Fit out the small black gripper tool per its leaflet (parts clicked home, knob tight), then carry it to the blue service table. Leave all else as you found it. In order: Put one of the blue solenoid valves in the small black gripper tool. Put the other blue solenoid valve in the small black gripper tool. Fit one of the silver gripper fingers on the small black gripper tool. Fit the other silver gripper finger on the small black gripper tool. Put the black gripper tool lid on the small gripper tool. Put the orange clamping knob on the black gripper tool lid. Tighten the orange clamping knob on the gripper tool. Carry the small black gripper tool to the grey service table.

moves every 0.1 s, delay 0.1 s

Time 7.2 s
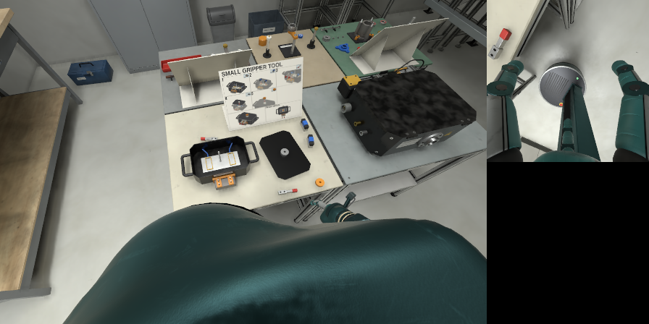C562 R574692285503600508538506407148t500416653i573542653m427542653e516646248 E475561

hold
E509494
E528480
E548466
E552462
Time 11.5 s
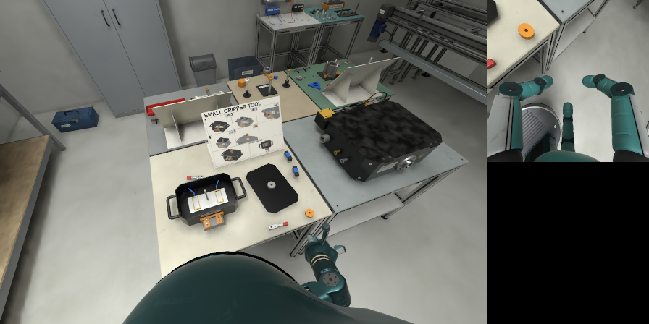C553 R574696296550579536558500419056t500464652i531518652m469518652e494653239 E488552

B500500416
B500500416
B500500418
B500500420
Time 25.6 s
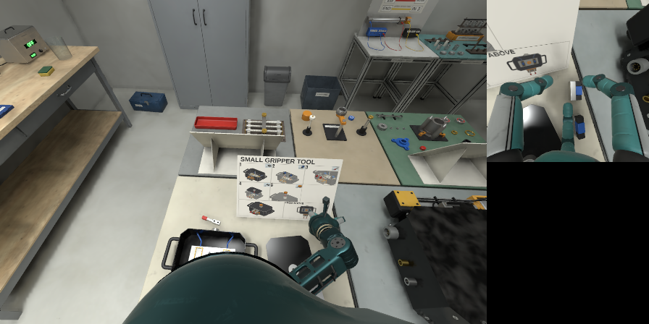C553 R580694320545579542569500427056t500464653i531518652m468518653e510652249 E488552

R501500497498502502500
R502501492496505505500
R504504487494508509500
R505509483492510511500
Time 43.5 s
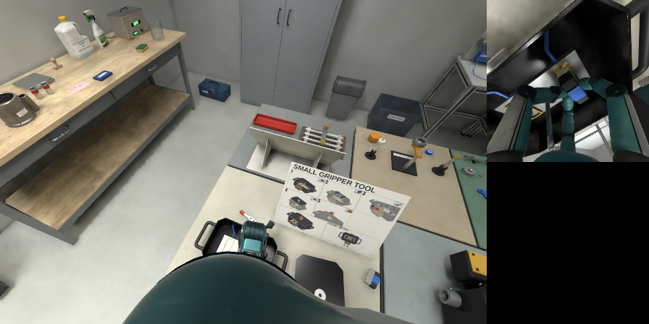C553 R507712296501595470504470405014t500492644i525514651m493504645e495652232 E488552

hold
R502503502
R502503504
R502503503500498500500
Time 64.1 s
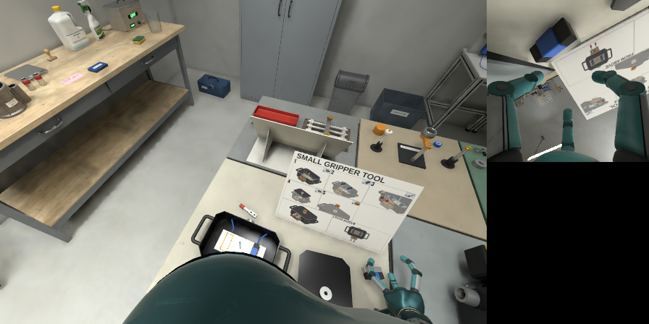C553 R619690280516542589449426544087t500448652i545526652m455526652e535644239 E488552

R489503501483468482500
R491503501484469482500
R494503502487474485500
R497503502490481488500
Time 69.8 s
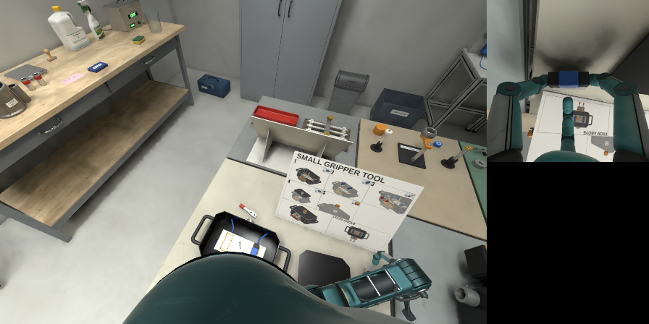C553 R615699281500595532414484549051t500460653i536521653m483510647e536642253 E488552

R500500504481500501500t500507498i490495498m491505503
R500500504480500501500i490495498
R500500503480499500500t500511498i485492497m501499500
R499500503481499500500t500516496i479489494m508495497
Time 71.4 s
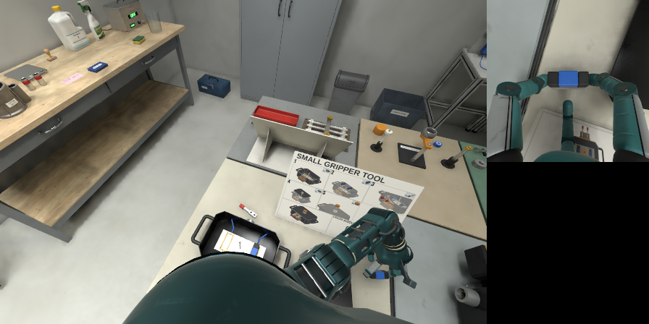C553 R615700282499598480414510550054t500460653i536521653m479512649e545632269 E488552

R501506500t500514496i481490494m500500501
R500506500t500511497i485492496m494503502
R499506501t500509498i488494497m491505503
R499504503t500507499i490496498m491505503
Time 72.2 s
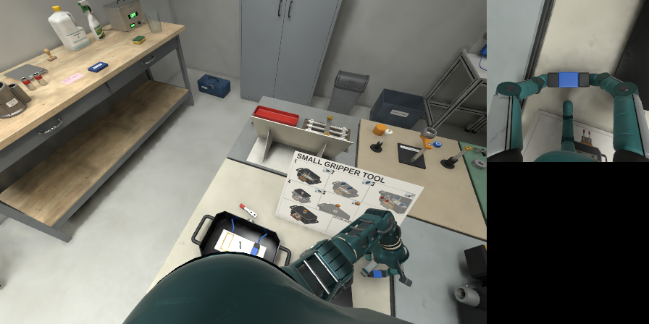C553 R615703284500598479414511550056t500460653i536521653m477513650e547629272 E488552

Rt500499500i501500500m497502501
Rt500498500i501501500m495503501
Rt500497500i501501500m495503501
Rt500497500i502501500m496502501
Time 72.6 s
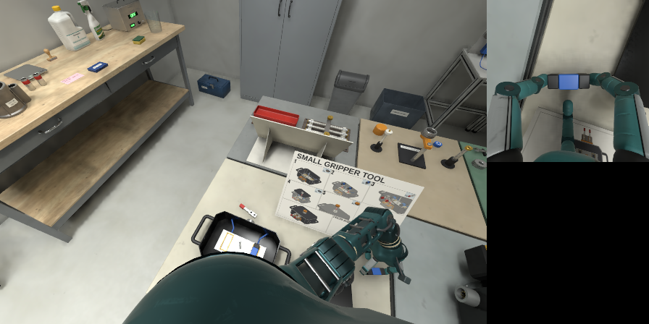C553 R615704285500598479414510550061t500458653i538522653m474515650e547629272 E488552

Rt500494500i505503500m493504501
Rt500490500i509505500m484509501
Rt500492500i507504500m484509501
Ri503502500
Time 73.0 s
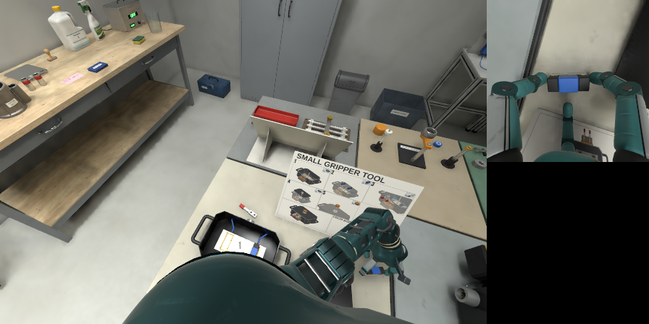C553 R615704285499598480414510550083t500448653i545526653m461523652e547629272 E488552

Rt500499500
Rm495503501
hold
Rm495503501
R499499500
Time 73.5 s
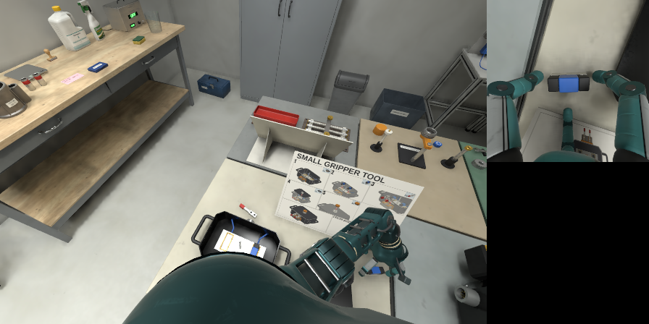C553 R615704285500598480414510550087t500447653i546526653m456525652e547629272 E488552

R499493500
R500485500m496502500
R500475501m500500499
R500470500m502499500
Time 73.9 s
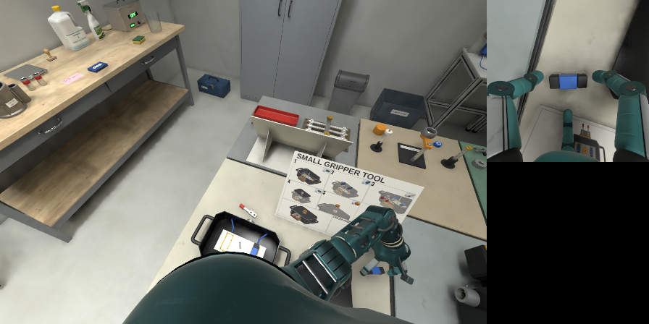C553 R615698285500598480414510550091t500447653i546526653m452528653e545631271 E488552

R499479500
hold
R500500500
hold
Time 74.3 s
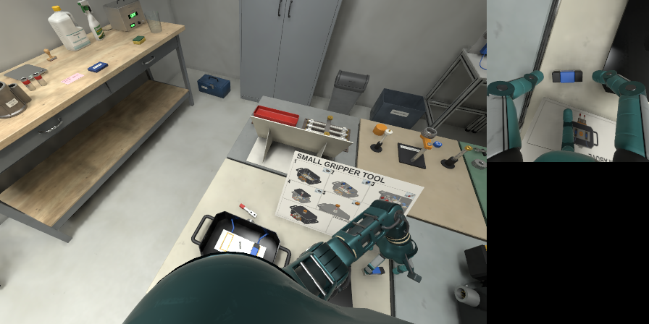C553 R615692285499598480414510550089t500447653i546526653m454526653e544632270 E488552

hold
hold
R501496499503505499500t500503500i498499500m502499500
R502494498506511498500t500508500i493496500m507496500
R504494497509518497500t500512500i490494500m510494500
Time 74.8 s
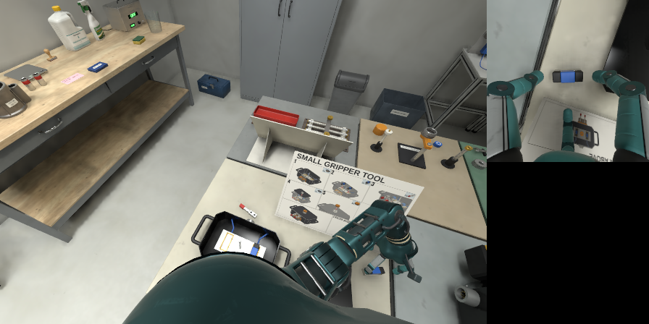C553 R615692284500598482417509555087t500449653i545526653m455526653e545632270 E488552

R505497498512523495500t500512500i490494500m510494500
R506498500514526494500t500501499i498499499m502499499
R506499501514526494500t500510498i487492497m513492497
R508498502514525495500t500503500i498499500m502499500
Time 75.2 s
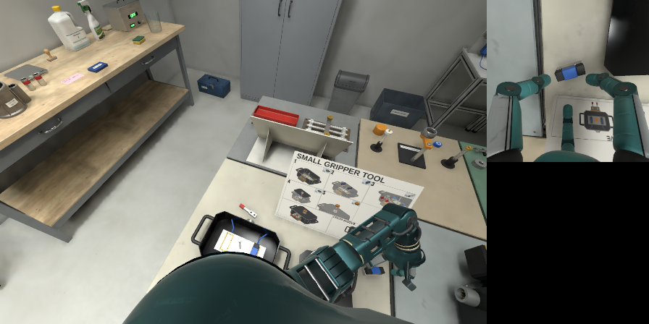C553 R617690285504600500440503580067t500459652i536521652m464521652e547631267 E488552

R509499502514525495500i497498500m503498500
R509498503514526494500t500508498i489494497m511494497
R510497503514526494500t500500501i500500501m500500501
R510497503514526495500t500499501i501501501
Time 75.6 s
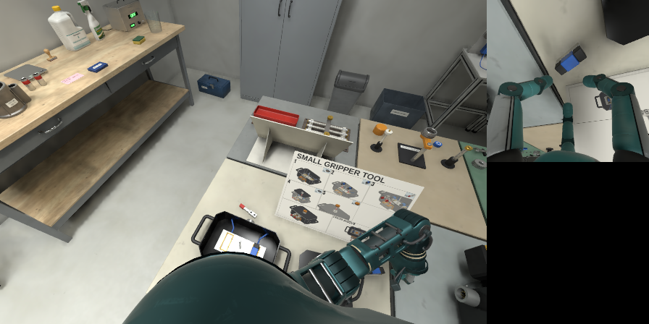C553 R622690286516597517473488596047t500467651i527516651m473516651e548631265 E488552

R511496503514526495500t500496501m494503502
R511496502513526495500
R511496502513526495500
R510495502513526496500
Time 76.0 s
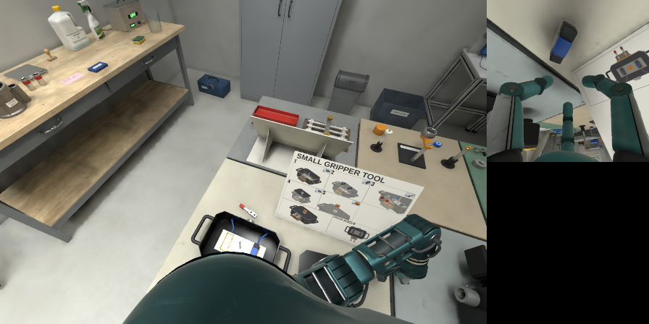C553 R627688287532591526508470595055t500464652i531518653m469518653e549631263 E488552

R510495501513526496500
R510495500513526497500
R509496499513527498500
R509495498513527498500
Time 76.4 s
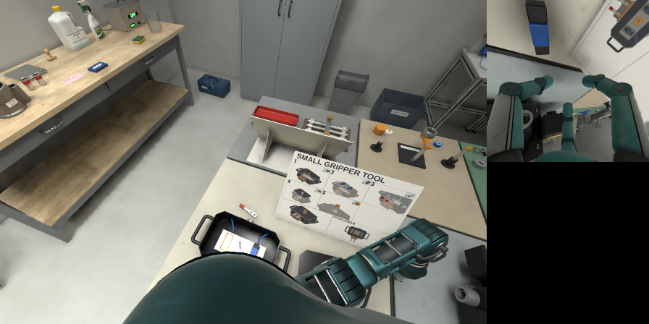C553 R631686288547584528540452578056t500464652i531518653m469518653e550631261 E488552

R508496498513527498500
R506497497513527499500
R504497497512527501500
R503498496512527502500
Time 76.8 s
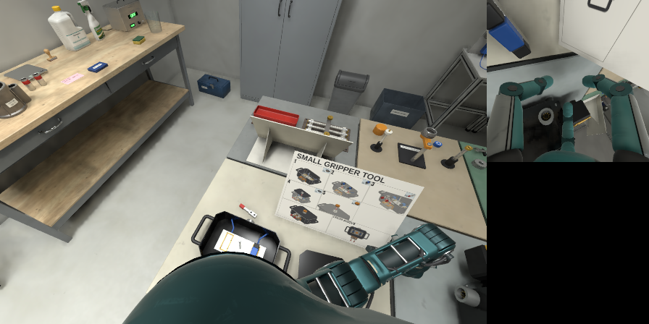C553 R635684287559578521564439546056t500464652i531518653m469518653e550631260 E488552

R503499495512527502500
R501500494512527502500
R499500495512527503500
R497501495512527505500
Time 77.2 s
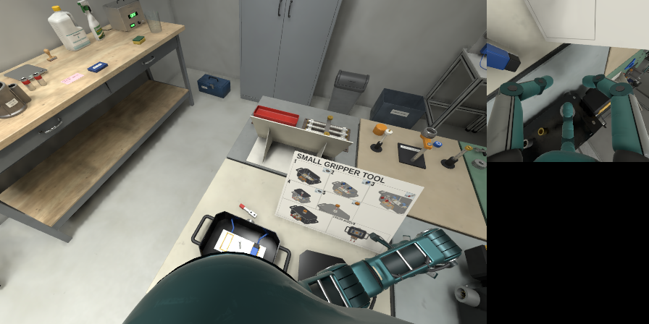C553 R636684284563577510577437507056t500464652i531518653m469518653e550631258 E488552

R496502495511526506500
R495503494511526506500
R493504494511527507500
R491505495510527508500
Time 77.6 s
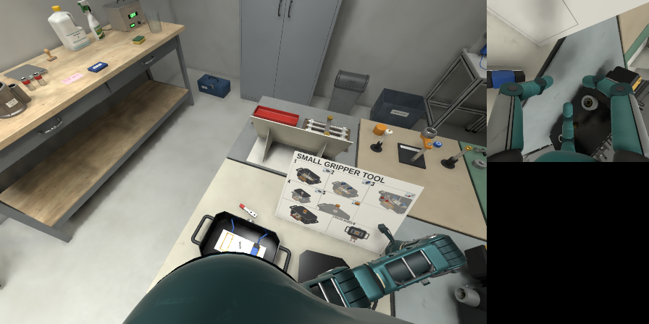C553 R634685282558581500577445466056t500464652i531518653m469518653e550632257 E488552

R490505496510526509500
R489505496510526510500
R488505495510526510500
R487506496510526511500
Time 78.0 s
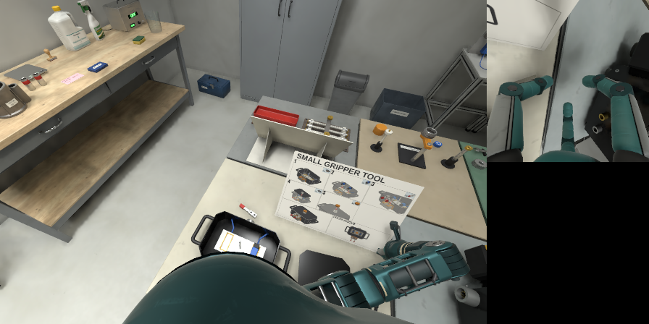C553 R629687280545589492563462432056t500464652i531518653m469518653e550632255 E488552

R486506497510525512500
R485506497509525513500
R486506497508525513500
R485506498508525514500
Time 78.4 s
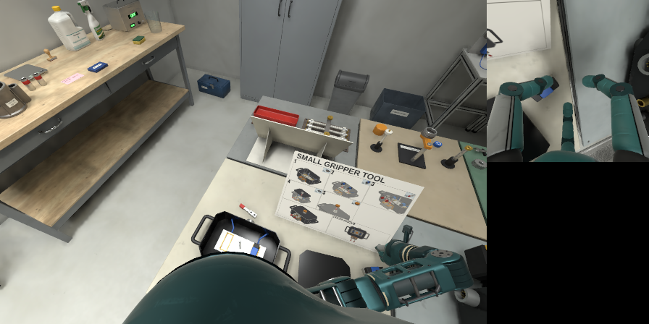C553 R622690279525596492537482409056t500464652i531518653m469518653e550633252 E488552

R486505498508524514500
R488505497507520512500
R491505498506515509500
R494505498503510506500
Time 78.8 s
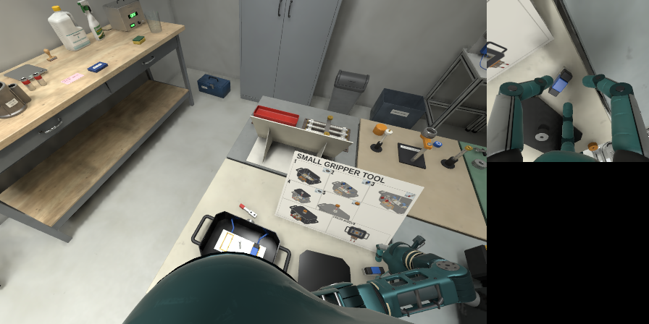C553 R616692278505600497509497400056t500464652i531518653m469518653e550634250 E488552

R497504499502506503500
hold
hold
R500500500500500500500
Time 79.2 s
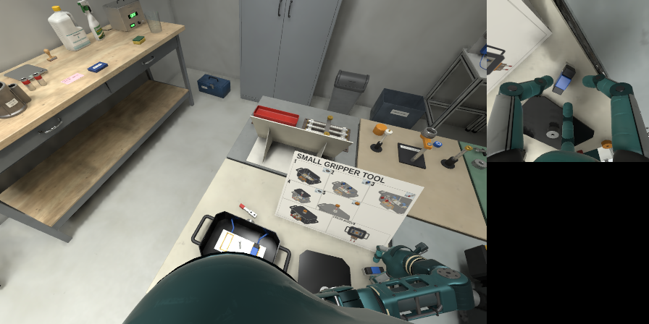C553 R615694278500600500501500400056t500464652i531518653m469518653e550634249 E488552

hold
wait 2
R499509500
R498517499
R498519499
